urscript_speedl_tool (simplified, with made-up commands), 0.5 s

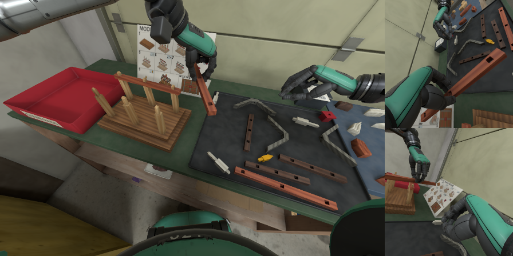R 287 241 327, -59 77 25, -47 -57 68, 0, tips 15 38 122, 24 50 125, 5 49 125, -10 43 56, -22 42 51. L 21 205 357, -3 98 21, -99 1 -17, 15, tips 14 -35 126, 21 -65 127, 3 -65 128, -10 -40 66, -21 -39 60. Base. Camera 441, 1 78 62, 100 -1 0

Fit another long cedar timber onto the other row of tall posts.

right: speedl(in_tool([0.000, 0.000, 0.000, 0.00, 0.00, 0.00]), a=5)
right: rq_move(255)
right: set_thumb([0.006, 0.044, -0.018])
right: set_index([-0.007, -0.021, -0.010])
right: set_middle([0.000, -0.023, -0.012])
right: set_ring([0.000, -0.003, 0.003])
right: set_little([-0.001, -0.001, -0.001])
left: speedl(in_tool([-0.024, 0.234, -0.021, -0.18, -0.01, -0.92]), a=5)
left: rq_move(254)
left: set_thumb([0.000, 0.000, 0.000])
left: set_index([0.000, 0.000, 0.000])
left: set_middle([0.000, 0.000, 0.000])
left: set_ring([0.000, 0.000, 0.000])
left: set_little([0.000, 0.000, 0.000])
set_base([0.000, 0.000, 0.000])
